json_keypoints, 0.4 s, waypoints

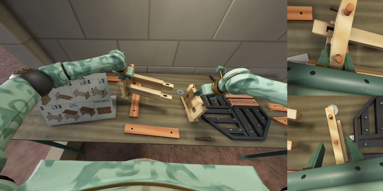R 464 -309 192, 45 6 -89, 13 -99 0, 52. L 603 116 172, 43 -11 -90, -26 -97 -1, 22. Base. Camera 120 2 616, 61 2 -80, 3 -100 0
{"right": {"points": [409.6, -316.6, 298.4, 459.3, -273.6, 191.8, 468.6, -344.6, 191.5]}, "left": {"points": [551.2, 129.1, 279.8, 597.1, 95.9, 171.9, 608.0, 136.3, 172.3]}, "base": [0.0, 0.0, 0.000]}

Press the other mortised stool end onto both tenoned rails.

{"right": {"points": [409.8, -316.3, 292.4, 459.6, -273.4, 185.8, 468.9, -344.3, 185.6]}, "left": {"points": [550.1, 130.9, 283.5, 597.0, 100.5, 176.2, 605.3, 131.1, 175.8]}, "base": [0.1, 0.0, 0.000]}
